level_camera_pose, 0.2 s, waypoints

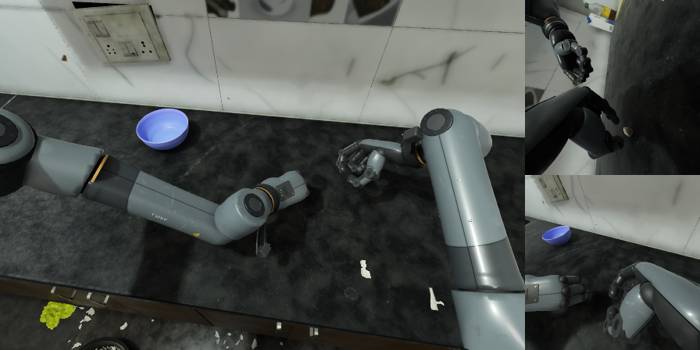R 182 480 355, -60 74 -31, -20 23 95, 6, tips 17 31 108, 25 62 109, 6 44 74, -13 40 67. L 57 549 366, -3 79 62, -92 22 -32, 9, tips 17 -28 124, 25 -64 125, 6 -44 75, -13 -40 67. Camera 584, -1 80 60, 100 1 0
R546620339440574469480523595006t500500500i500500500m500500500r500500500 L514637342497579562408522468009t500500500i500500500m500500500r500500500

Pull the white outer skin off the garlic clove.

Rt500500499i500501501 Lm500500499
